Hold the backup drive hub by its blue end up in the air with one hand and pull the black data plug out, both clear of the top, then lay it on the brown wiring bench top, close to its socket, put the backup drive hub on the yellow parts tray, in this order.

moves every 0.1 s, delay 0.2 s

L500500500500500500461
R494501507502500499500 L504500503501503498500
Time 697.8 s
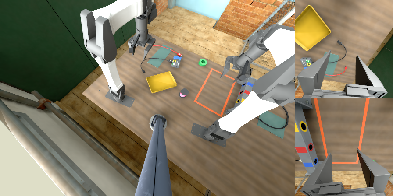C568 R623630332498600499408499540075 L487617364500600499408501540075

R485502518504500498500 L509501509502507496500
R474504532508499497500 L515501515504512493500
R462506546512499495500 L520501522505516490500
R455508555515499494500 L525502526506519488500
R452509560517501493500 L527502528507521487500
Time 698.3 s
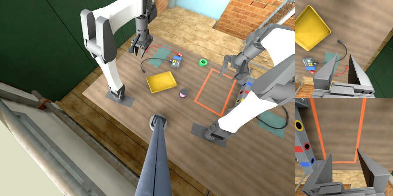C568 R617630337500600502407499538075 L489617366503600500411503546036

R452509562517502493500 L528503528507522486500
R453508563517503493500 L529504528507522486500
R453507564518503493500 L530504528507522486500
R452505565518503493500 L531503529508522486500
R452504565519503493500 L531502530508522486500
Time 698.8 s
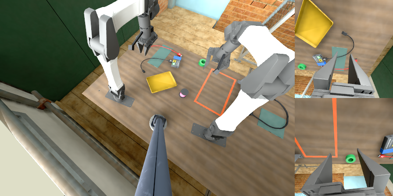C568 R598632355506598520406499534075 L496618374517598504424511564036

R453505566519503493500 L530500529508522485500
R454506567519503493500 L530499529508522485500
R455508567518503492500 L529500528508522485500
R455511566517503492500 L529501527507522486500
R455517563517503493500 L529502528507522486500
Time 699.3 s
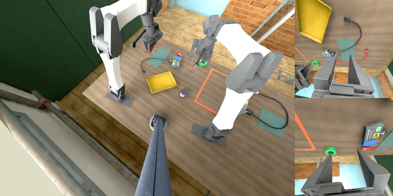C568 R579633376512591540405498532075 L505618382532595505442515580036

R460522555515503493500 L528502527507521486500
R467525545513503494500 L527502526507521486500
R477522534 L522501522507517488500
R488515524507503497500 L517500517
R496507516505503498500 L512499512504508494500
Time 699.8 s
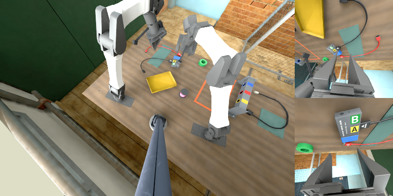C568 R563639394517583554405500531075 L512619389545589502463516591036

hold
hold
R499507508
R497516509501502500500
R497525513501503500500
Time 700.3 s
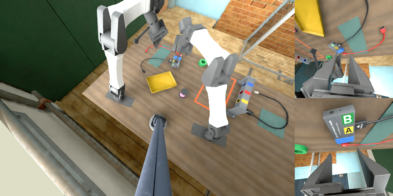C568 R562640397519581556405500532075 L514619390548588502469515594036

R498535518502503500500
R499539520
R501537518501503499500
R502530515
R503522513502503500500
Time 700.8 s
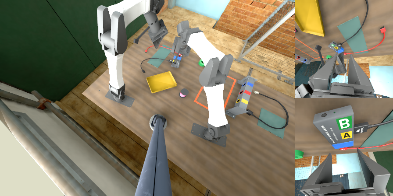C568 R562649400520581555406500534075 L514619390548588502469515594036

R504515510
hold
hold
hold
R504512504
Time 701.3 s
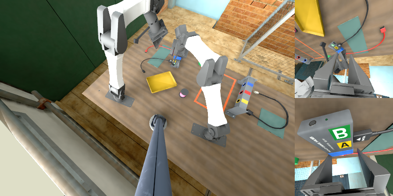C568 R561652403520580556406499534075 L514619390548588502469515594036

R504516503499502499500
R505520502
R505522502498502498500
R505521502498502499460
R505519501498502499460
R504515502499502499460
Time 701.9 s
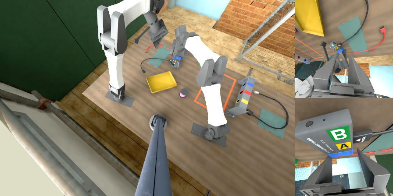C568 R561653403520580556406499534075 L514619390548588502469515594036

R502514502499502500490
R501511501499501501490 L505501505501502498500
R495492500501499504490 L512502502502508495500
R489469498503497508500 L521503499504514491500
R483450497506495515500 L531504498506520487500
R479433495509493521500 L538505497508524484500
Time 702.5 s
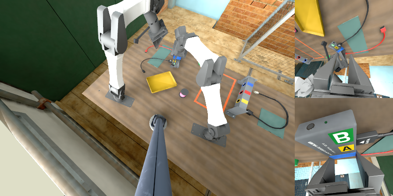C568 R562654403521580556406500535060 L515619390549587502471515595036

R478422493511492524500 L543506495508528482500
R480418496514493524500 L545504496509529481500
R486426498515494522500 L545503497509528481500
R491442496512495518500 L543505497509527482500
R494461497509497514500 L538510495506524485500
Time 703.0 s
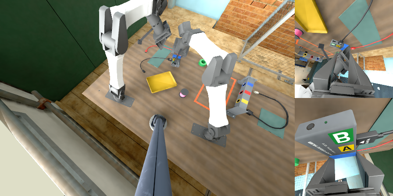C568 R557640398503581558406483528060 L526618389562578494498509600036

R495474500 L532512494504521488500
L523512495502515491500
L516510496
hold
R497477506506500504500
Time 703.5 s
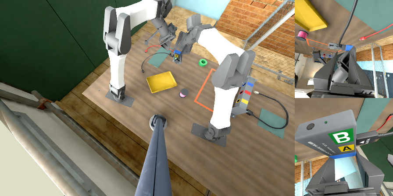C568 R556634395492579561407472524060 L537620387570569483521502598036

hold
hold
hold
L508502496498498493500
L512499494497494487500
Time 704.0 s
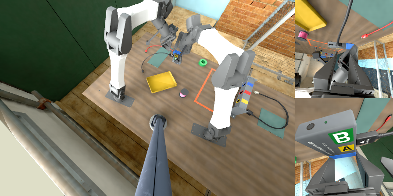C568 R556634396492579561407472524060 L538620387571568483524500597036

L514498491495492482500
L516493489496490479500
L520493490497492480500
L521499489498494484500
L520502490498497488500
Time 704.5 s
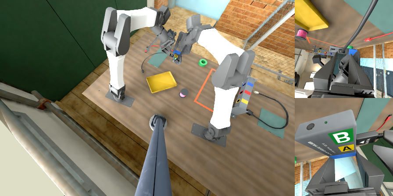C568 R556634396492579561407471524060 L539625383578560483517505598036

L519502490
L515496492
hold
L507490498502501495500
hold
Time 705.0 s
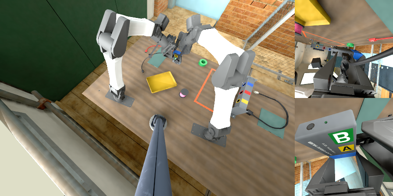C568 R556634396492579561407471524060 L544629380584553484514507599036

L504491498
L504491498501501497464
hold
hold
L503491495500502497500
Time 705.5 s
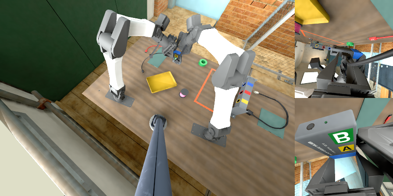C568 R556634395491579561407471524060 L544629380584552486513506599019

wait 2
R511487501502502497500 L493491499500499500500
R524495496497503491500 L484490503499496504500
R536497491493504486500 L475486506499494506500
R547498486489505481500 L468482507499492508500
R556501483487506477500 L461482511499490510500
R567509479484507474500 L456487513498488512500
R577519474481508471500 L453494513498488513500
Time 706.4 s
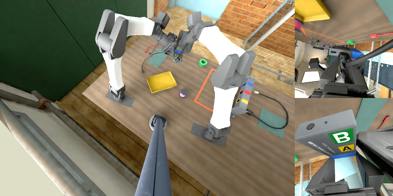C568 R556629395493580560407473524060 L542624381585552487512506599019

R588528470479509468500 L451500514497487515500
R596533468477509466500 L451504516498486515500
R602535467477509465500 L450506518498485516500
R604534469478509465500
hold
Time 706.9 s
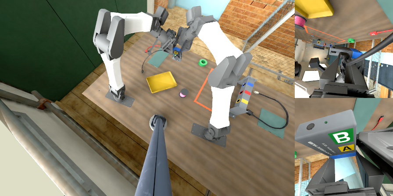C568 R555627394493582558406475524060 L540621381584552486512508599019

hold
hold
R500500500500500500500 L500500500500500500500
hold
hold
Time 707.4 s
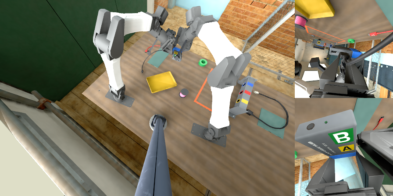C568 R557628393497583556405479525060 L538621381583553486510509599019

hold
hold
hold
R498495498503503501500 L505512502504504501500
R504493491503506500500 L507527503507508504500
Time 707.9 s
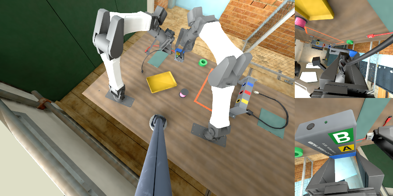C568 R557628393496583556406478525060 L539621380583553486511510599019

R511493483504509498500 L510546506510513508500
R516484480506512496500 L512564509512516511500
R518473483511514496500 L514571511513516512500
R518469487514514495500 L514568511513515511500
R517473489514514496500 L511557508511512508500
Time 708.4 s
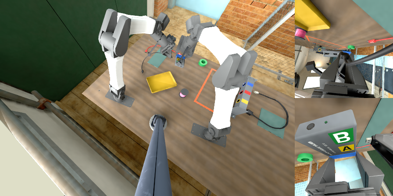C568 R561635384504586550407485534060 L542636381577561479522505597019

R515479490512513496500 L509544508
R510484495510510497500 L507533508507505502500
L504526508505503501500
L502521505
hold
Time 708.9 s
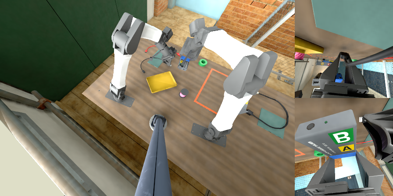C568 R567633378515583554411488544060 L544652382570567476532500595019

hold
hold
hold
hold
hold
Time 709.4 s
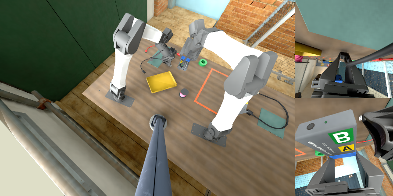C568 R567633379516582555412488545060 L544653382570567476532500595019

L499513501501501502519
hold
hold
hold
L500501501501500501500
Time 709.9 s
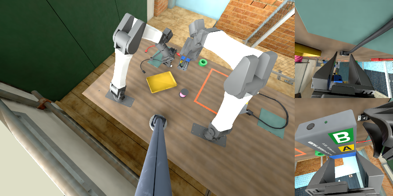C568 R567633379516582555412488545060 L544653382570568476532500595038

L500481502501500499500
R492487499505504501500 L495461505501500499537
R482496490502509501500 L484442510502499500500
R470504477500516500500 L470431516503499500500
R460509462497524498500 L451431521504497501500
R457512448495530496500 L434444521503497504500
R459512440495535493500 L424460517501497507500
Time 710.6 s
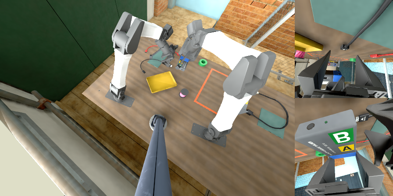C568 R562633377520582554414487550060 L541642386570568478531499595075

R462514441495536492500 L424471511499499508500
R462514451497534491500 L430475507499500508500
R466516463500530492500 L444476503500501506500
R473519474500524492500 L463479499
R485519482500519493500 L480484496502503503500
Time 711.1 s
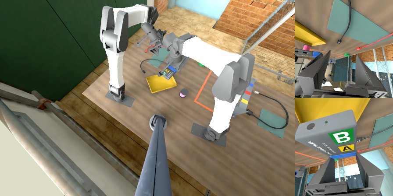C568 R542638358537584540432495573060 L516630396567573485523499597075

R496514490
hold
L498489499
hold
R500505506503503500500
